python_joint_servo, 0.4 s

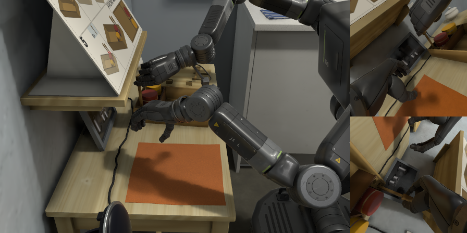R joints 119 12 -124 91 -158 47 -145, 692 -8 148, 83 -37 -42, 39 92 -3, 7, tips 15 31 125, 16 61 126, 6 45 63, -10 43 56, -22 41 51. L joints 52 34 -25 98 50 -63 0, 637 186 89, 30 -17 -94, -81 47 -34, 55, tips 15 -12 124, 21 -82 125, 4 -82 125, -12 -83 122, -27 -85 109. Torso joints 173. Base. Camera 542 985 641, 3 -85 -53, -100 -4 0
right.servo_j([2.074, 0.217, -2.165, 1.580, -2.753, 0.818, -2.535])
right.gripper.move(0.007)
right.move_thumb(0.015, 0.031, 0.125)
right.move_index(0.016, 0.061, 0.126)
right.move_middle(0.006, 0.045, 0.063)
right.move_ring(-0.010, 0.043, 0.056)
right.move_little(-0.022, 0.041, 0.051)
left.servo_j([0.904, 0.595, -0.445, 1.706, 0.874, -1.095, -0.005])
left.gripper.move(0.055)
left.move_thumb(0.015, -0.012, 0.124)
left.move_index(0.021, -0.082, 0.125)
left.move_middle(0.004, -0.082, 0.125)
left.move_ring(-0.012, -0.083, 0.122)
left.move_little(-0.027, -0.085, 0.109)
torso.move(0.173)
base.move(0.000, 0.000, 0.000)

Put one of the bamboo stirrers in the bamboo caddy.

right.servo_j([2.065, 0.217, -2.166, 1.577, -2.763, 0.820, -2.530])
right.gripper.move(0.000)
right.move_thumb(0.017, 0.040, 0.123)
right.move_index(0.017, 0.051, 0.123)
right.move_middle(0.006, 0.046, 0.063)
right.move_little(-0.021, 0.041, 0.052)
left.servo_j([0.904, 0.594, -0.445, 1.704, 0.874, -1.095, -0.006])
left.move_index(0.021, -0.083, 0.125)
left.move_ring(-0.012, -0.082, 0.122)
